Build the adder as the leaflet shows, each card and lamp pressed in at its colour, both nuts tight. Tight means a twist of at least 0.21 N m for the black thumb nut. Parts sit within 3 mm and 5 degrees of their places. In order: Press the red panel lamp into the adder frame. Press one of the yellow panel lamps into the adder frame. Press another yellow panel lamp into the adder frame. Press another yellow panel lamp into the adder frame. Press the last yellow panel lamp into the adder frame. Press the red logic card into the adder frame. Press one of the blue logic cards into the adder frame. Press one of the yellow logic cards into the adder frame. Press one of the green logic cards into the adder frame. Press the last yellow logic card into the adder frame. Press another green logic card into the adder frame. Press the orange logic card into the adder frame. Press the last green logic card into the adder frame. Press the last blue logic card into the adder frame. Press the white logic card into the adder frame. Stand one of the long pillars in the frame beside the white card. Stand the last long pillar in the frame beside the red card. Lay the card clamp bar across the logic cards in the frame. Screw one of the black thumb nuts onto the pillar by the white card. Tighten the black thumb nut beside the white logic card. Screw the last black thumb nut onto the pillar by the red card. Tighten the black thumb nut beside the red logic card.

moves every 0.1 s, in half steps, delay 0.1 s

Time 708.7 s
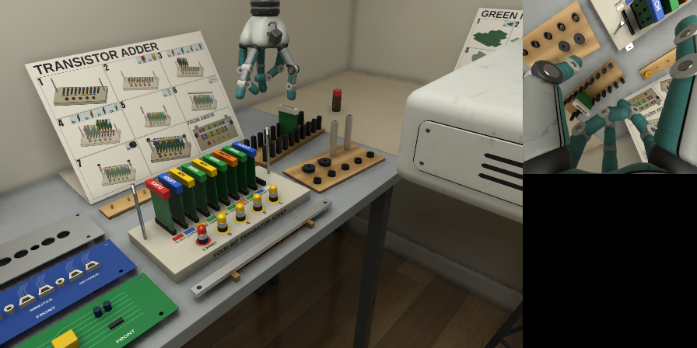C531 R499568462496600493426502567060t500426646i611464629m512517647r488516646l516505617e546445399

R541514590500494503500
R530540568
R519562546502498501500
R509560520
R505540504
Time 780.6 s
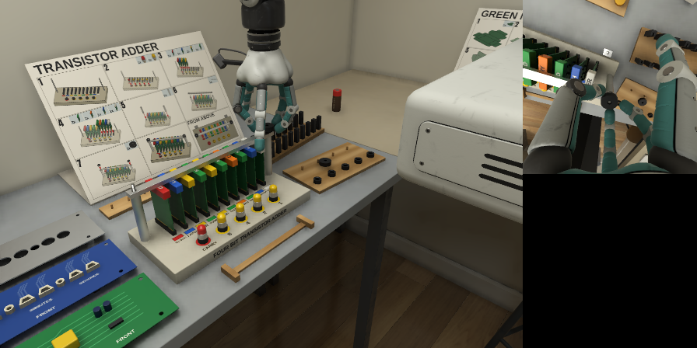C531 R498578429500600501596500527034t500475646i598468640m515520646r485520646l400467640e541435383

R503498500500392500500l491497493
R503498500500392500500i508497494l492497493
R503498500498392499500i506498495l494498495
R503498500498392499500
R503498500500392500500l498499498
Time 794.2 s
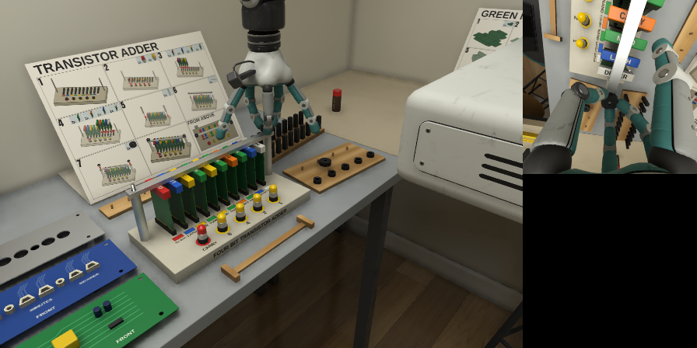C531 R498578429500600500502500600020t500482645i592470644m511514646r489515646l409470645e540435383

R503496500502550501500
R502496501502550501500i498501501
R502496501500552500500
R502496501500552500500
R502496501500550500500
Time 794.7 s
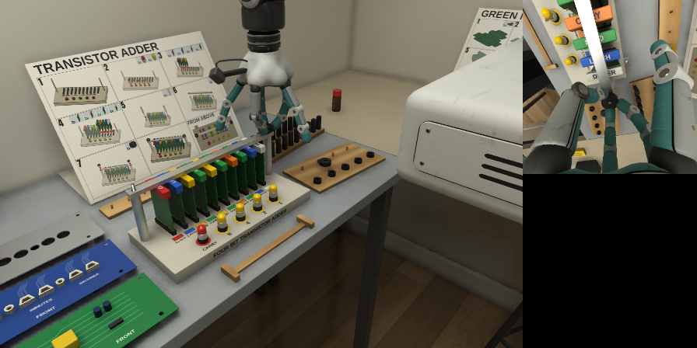C531 R498578429500600500547500588020t500483645i590471645m512514646r490516646l409470645e540435383

R503496500500546500500
R503496500500534500500t501521487m483487488
R502496501500524500500
R502496501500518500500
R503496500502518501500
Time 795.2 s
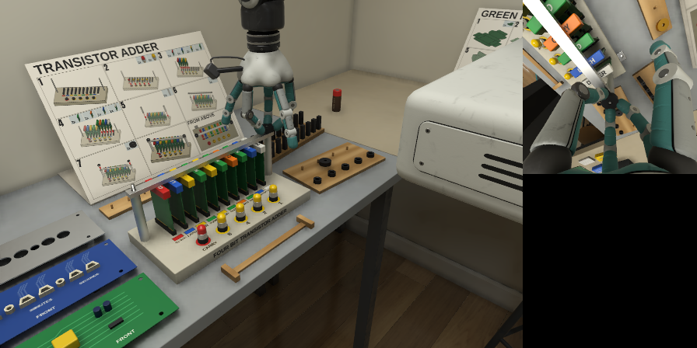C531 R497578429500600500571500571020t500483645i589471645m512514646r490516646l409470645e540435383

R503496500502518501500
R502496501500522500500
R502496501499534502500
R503496500499540502500
R503496500500534500500t501520487m481488487r509481488
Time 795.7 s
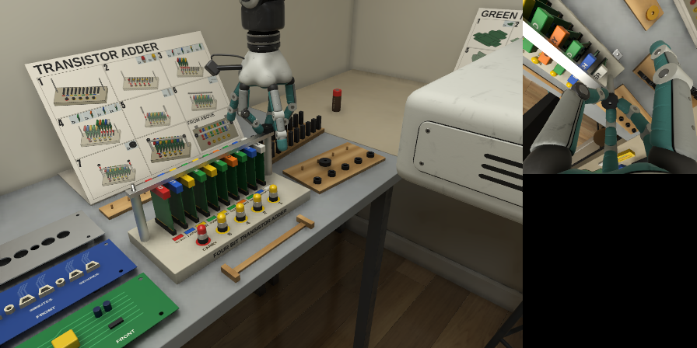C531 R497578429500600500586500551021t500483645i589471645m513514646r491517646l409470645e541435383

R503496500500524500500
R503498500500490500500
hold
hold
hold
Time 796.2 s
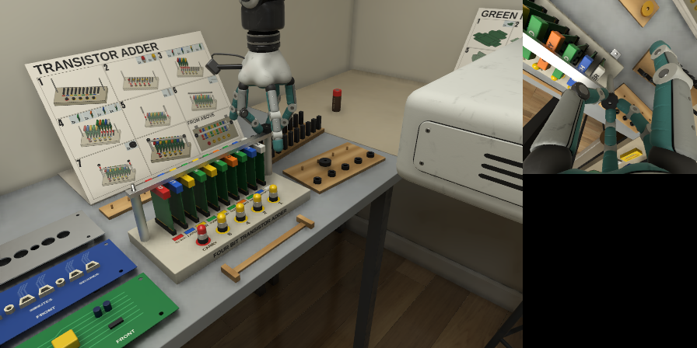C531 R497579429500600500586500550020t500483645i589471645m512514646r490516646l409470645e540435383

hold
R504496498499506502500
R504494498499512502500t501520487m481488487r509481488
R504494498500520500500t501520487m480489487
R504496498500526500500t501520487r508481488
R503496500500528500500t501520487
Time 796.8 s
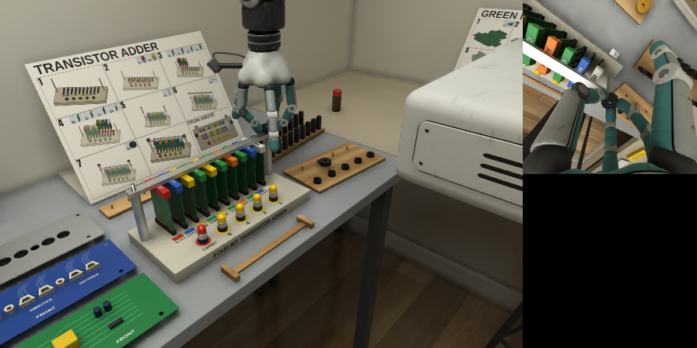C531 R497578429499600500592501539020t500483645i589471645m512514646r490516646l409470645e541435383

R504494498500528500500t501520487
R504494498500522500500t502520487
R504496498500514500500t502520487
R504496498500510500500t502520487m479489487
R504494498500510500500t502520487r507480488
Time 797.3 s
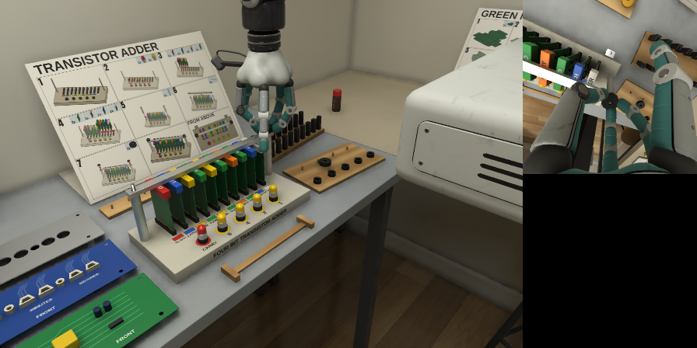C531 R497578429499600500597501524020t500483645i589471645m512514646r491517646l409470645e541435383

R504494498500512500500t502520487
R504496498500514500500t502520487m478490487
R504496498500518500500t502520487
R503498500500498500500t502520487
Rt502520487
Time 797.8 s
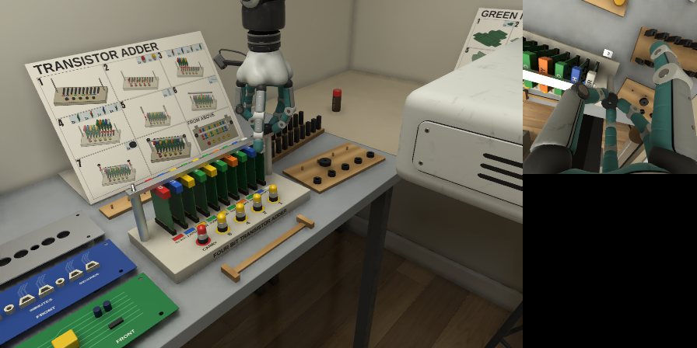C531 R497578429500600500598500518020t500483645i589471645m512514646r490516646l409470645e541435383

Rt502520487m478490487
Rt502520487
Rt502520487
Rt502520488
R504496498500508500500t502520488
R504494498500514500500t502520488r507480488
R504494498500520500500t502520487
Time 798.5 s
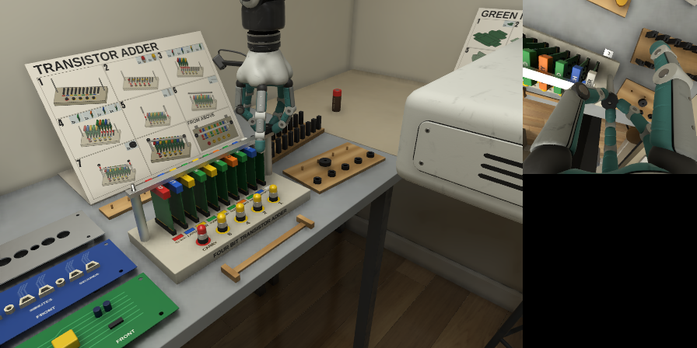C531 R497578429500600500599500516021t500483645i589471645m512514646r490516646l409470645e541435383

R504494498500526500500t502520487
R504494498500530500500t502520487
R503494497500530500500t502520487
R503496497500528500500t502520487
R504496498500528500500t502520487m477490486r506479488
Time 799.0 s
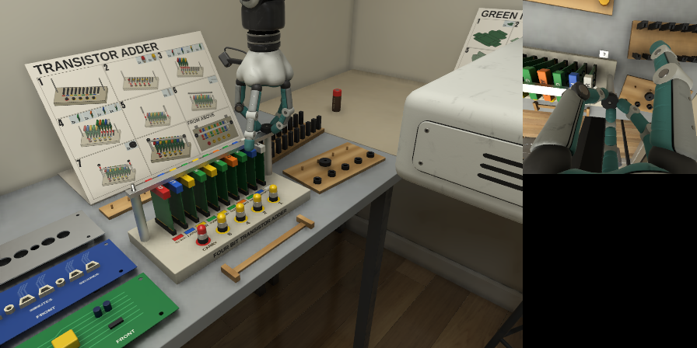C531 R497578429500600500600500493021t500483645i589471645m512514646r491517646l409470645e541435383

R504494498500522500500t502520487
R503496497500514500500t502520487r508480488
R504496495498512499500t502520487m481489487
R504494495498512499500t502520487r512482487
R502496494500510500500t502520487m483488488
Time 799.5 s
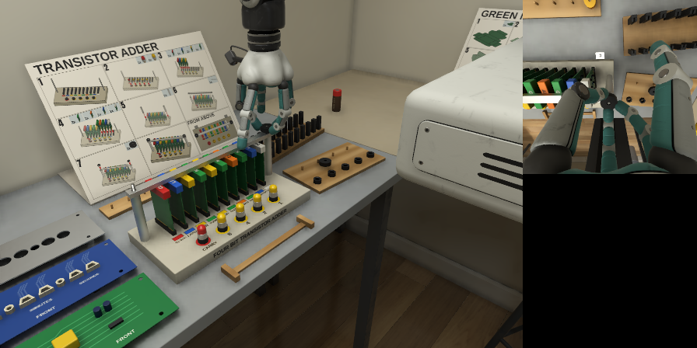C531 R498578429500600500598500480021t500483645i589471645m508516645r486514646l409470645e541435383

R502496494500510500500t502520487m484488488
R502494494500518500500t502520487
R502496494500524500500t502520487
R502496494500528500500t502520487m483488488
R502496494499528502500t502520487r512482487
